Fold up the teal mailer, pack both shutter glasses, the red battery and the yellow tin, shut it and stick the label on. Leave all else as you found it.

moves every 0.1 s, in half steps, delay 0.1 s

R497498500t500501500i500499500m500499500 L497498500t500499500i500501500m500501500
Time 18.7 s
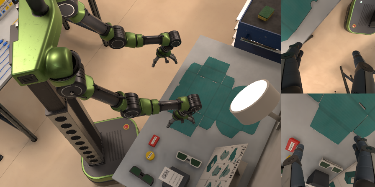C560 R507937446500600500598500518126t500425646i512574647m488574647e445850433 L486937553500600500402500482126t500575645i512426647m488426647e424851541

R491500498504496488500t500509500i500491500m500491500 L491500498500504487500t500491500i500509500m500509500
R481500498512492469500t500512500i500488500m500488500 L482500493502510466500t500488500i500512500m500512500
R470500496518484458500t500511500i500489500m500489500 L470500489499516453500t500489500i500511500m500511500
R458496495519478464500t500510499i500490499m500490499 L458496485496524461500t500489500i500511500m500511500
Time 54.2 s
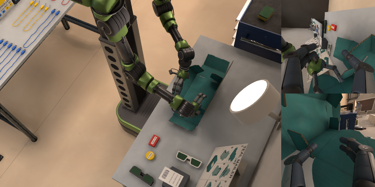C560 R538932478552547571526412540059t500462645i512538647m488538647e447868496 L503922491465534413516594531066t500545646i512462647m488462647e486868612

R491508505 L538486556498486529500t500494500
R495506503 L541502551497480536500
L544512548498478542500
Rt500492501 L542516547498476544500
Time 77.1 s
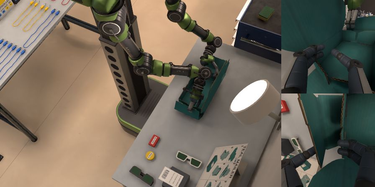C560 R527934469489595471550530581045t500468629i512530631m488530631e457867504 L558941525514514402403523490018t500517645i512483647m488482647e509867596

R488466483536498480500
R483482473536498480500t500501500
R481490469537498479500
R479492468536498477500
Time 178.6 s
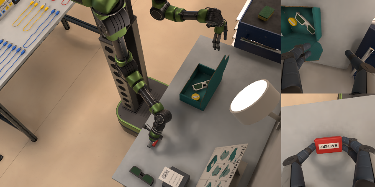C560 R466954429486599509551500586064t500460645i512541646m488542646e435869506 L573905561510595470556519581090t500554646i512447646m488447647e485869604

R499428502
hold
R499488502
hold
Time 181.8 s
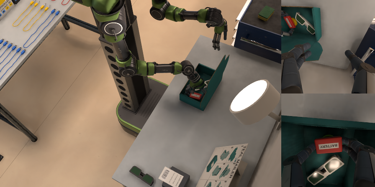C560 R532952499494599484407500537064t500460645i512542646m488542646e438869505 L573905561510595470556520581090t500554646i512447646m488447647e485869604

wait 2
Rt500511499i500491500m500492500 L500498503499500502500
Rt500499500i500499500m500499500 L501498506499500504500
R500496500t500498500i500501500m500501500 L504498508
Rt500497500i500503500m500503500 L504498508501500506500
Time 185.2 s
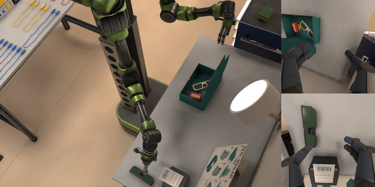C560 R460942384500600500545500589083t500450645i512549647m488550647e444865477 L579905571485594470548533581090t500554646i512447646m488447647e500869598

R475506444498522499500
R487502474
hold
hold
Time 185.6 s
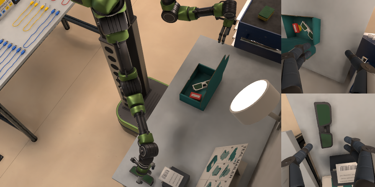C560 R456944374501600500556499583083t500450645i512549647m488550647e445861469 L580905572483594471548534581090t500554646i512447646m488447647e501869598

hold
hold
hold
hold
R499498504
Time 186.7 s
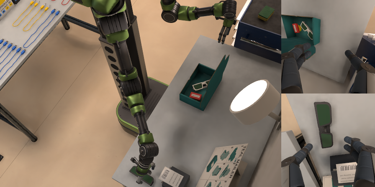C560 R456944375501600500556500583083t500450645i512549647m488550647e445861469 L580905572483594471548534581090t500554646i512447646m488447647e501869598

R433498539500502500500
R416500551
R424498547500504500500
R449498531
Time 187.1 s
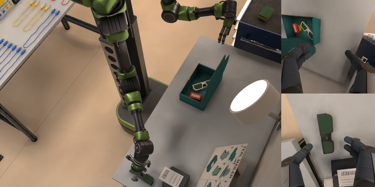C560 R446944380501600500557500582083t500450645i512549647m488550647e440865478 L580905572483594471548534581090t500554646i512447646m488447647e501869598

hold
hold
hold
hold
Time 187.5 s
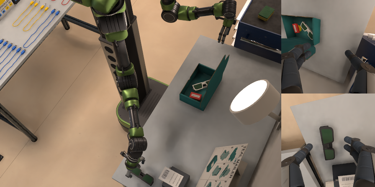C560 R442944383500600500558500582083t500450645i512549647m488550647e439866480 L580905572483594471547534581090t500554646i512447646m488447647e501869598

hold
hold
hold
R498498503
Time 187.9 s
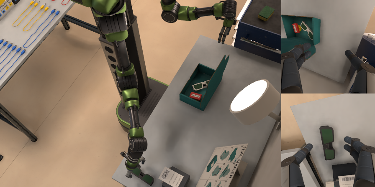C560 R442944383500600500558500582083t500450645i512549647m488550647e439866480 L580905572483594471548534581090t500554646i512447646m488447647e501869598

hold
hold
hold
R500540500500498500500t500505501i500496500m500496500
R500578500t500513501i500488500m500488500
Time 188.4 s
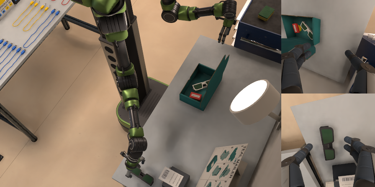C560 R442945383500600500558500582081t500451645i512549647m488549647e439866480 L580905572483594471548534581090t500554646i512447646m488447647e501869598

R500586500t500513500m500488500
R499562502t500511500i500488500m500488500
R499534502t500512500i500488500m500488500
R499518502t500512500i500488500m500488500
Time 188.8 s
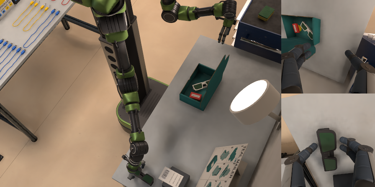C560 R442957383500600500557499582052t500465646i512535647m488535647e440864474 L580905572483594471547534581090t500554646i512447646m488447647e501869598

R499508502t500512500i500488500m500488500
Ri500488500m500488500
Rt500506498i500496499m500497499
Rt500513495i500492497m500493497
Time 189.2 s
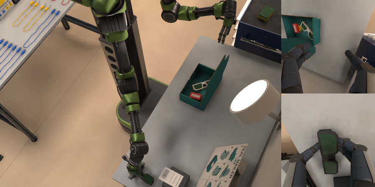C560 R442958383500600500557500582035t500473646i512526647m488525647e440863473 L580905572483594471547534581090t500554646i512447646m488447647e501869598

Rt500519492i500488495m500489495
hold
R499498502t500517494i500484496m500485496
Rt500516495
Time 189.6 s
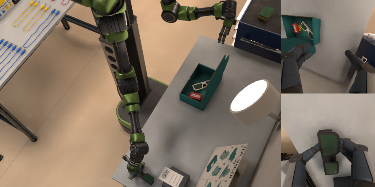C560 R442958383500600500557500582031t500477644i512526646m488526646e440864473 L580905572483594471548534581090t500554646i512447646m488447647e501869598

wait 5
R499496502
hold
R499494502
R500478503
R500454503
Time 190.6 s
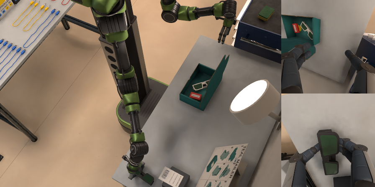C560 R442957383500600500557500582031t500477644i512525646m488525646e440864474 L580905572483594471548534581090t500554646i512447646m488447647e501869598

R499426502
R498410503
R498428503
hold
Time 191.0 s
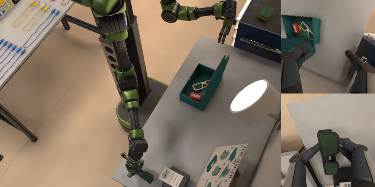C560 R442945383500600500557500582031t500477644i512525646m488525646e439866480 L580905572483594471548534581090t500554646i512447646m488447647e501869598

hold
hold
hold
hold
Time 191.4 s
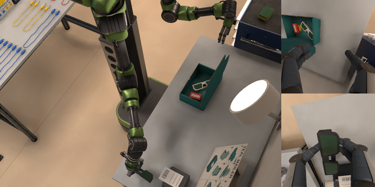C560 R442943383500600500557500582031t500477644i512525646m488525646e439866480 L580905572483594471547534581090t500554646i512447646m488447647e501869598

R519490543500492500500
R541484586498486499500
R561478626498480499500
R567476638498478499500
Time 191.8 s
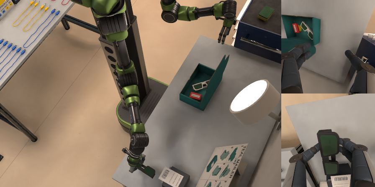C560 R446942391500600500553500585031t500477644i512525646m488525646e439867486 L580905572483594471548534581090t500554646i512447646m488447647e501869598

R569474642500476500500
R569476642500476500500
R570476640503476500500
R570478640501476498500
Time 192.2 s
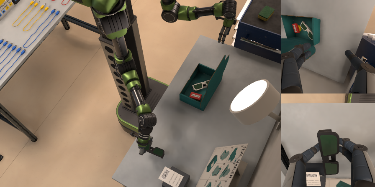C560 R460937417500600499539501592031t500477644i512525646m488525646e433869512 L580905572483594471547534581090t500554646i512447646m488447647e501869598

R570478640501476498500
R569478642501476498500
R569476642501476498500
R569476642501476498500
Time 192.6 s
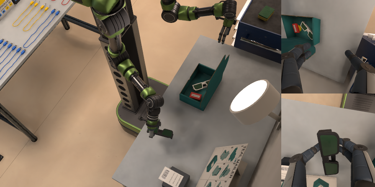C560 R472933441500600499526501597031t500477644i512525646m488525646e420866523 L580905572483594471548534581090t500554646i512447646m488447647e501869598

R569476642501476498500
R570478640504476498500
R571478641504476498500
R571478641504476498500
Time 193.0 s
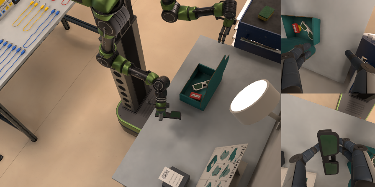C560 R484930464500600499512501599031t500477644i512525646m488525646e408864518 L580905572483594471547534581090t500554646i512447646m488447647e501869598

R571478641501476498500
R574478641503476500500t500515496m500485496
R581480636503476500500
R590486631503476500500
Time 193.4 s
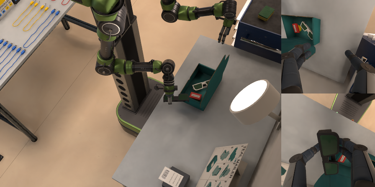C560 R497926488500600499498501600031t500476644i512524646m488524646e410866505 L580905572483594471548534581090t500554646i512447646m488447647e501869598

R604494619503476500500
R619502608503476500500
R630510594503476500500
R636520580501476498500
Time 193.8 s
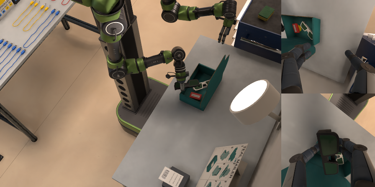C560 R516926506500600499484501599031t500476645i512524646m488524646e429869504 L580905572483594471548534581090t500554646i512447646m488447647e501869598

R632538569501476498500
R620558558501478498500
R587576541501482498500
R552584524501488498500
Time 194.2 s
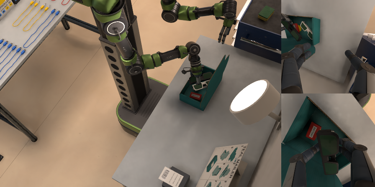C560 R537935516500600499471501596031t500476645i512524646m488524646e450868509 L580905572483594471547534581090t500554646i512447646m488447647e501869598

R521576512501492498500
R506562502
R498546499
R498536499
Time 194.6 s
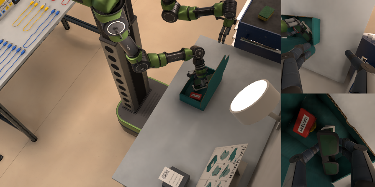C560 R540947518500600500468500595031t500476645i512524646m488524646e455867511 L580905572483594471547534581090t500554646i512447646m488447647e501869598

R498530499
R497526500
R497518500
hold
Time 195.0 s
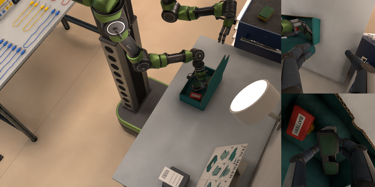C560 R540951518500600500468500595031t500476645i512524646m488524646e456867511 L580905572483594471547534581090t500554646i512447646m488447647e501869598

hold
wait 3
R497498498
R498500496
hold
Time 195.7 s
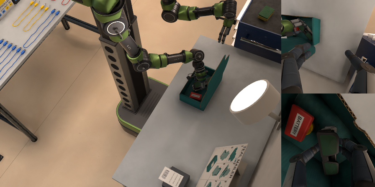C560 R540952517500600500468500595031t500476645i512524646m488524646e456867511 L580905572483594471547534581090t500554646i512447646m488447647e501869598

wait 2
Rt500513497i500489497m500490497 Lt500497500i500505500m500503500
Rt500504499i500496499m500496499 Lt500489500i500512500m500511500
R497496500t500499500i500501500m500501500 Li500512500m500511500
Rt500498500i500502500m500502500 Lt500489500i500512500m500511500
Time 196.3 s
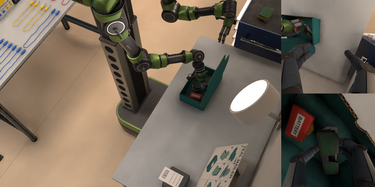C560 R540952517500600500468500595032t500475645i512524646m488525646e456867511 L580905572483594471547534581083t500551646i512452646m488450647e501869598

Rt500497500i500503500m500503500 Lt500489500i500512500m500512500
Rt500496500i500504500m500504500 Lt500489500i500512500m500512500
Rt500493500i500506500m500507500 Lt500488500i500512500m500512500
Lt500488500i500511500m500512500
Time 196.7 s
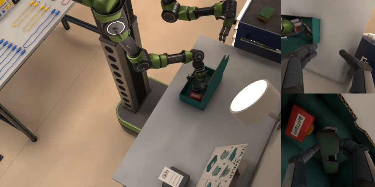C560 R540952517500600500468500595041t500471645i512529646m488529646e456867511 L580905572483594471547534581051t500535646i512468647m488467647e501869598

Rm500503500 Lt500495499i500503500m500504499
Ri500502500 Lt500486496i500510498m500511497
Lt500496499i500502499m500503499
Lt500489497i500509498m500509498
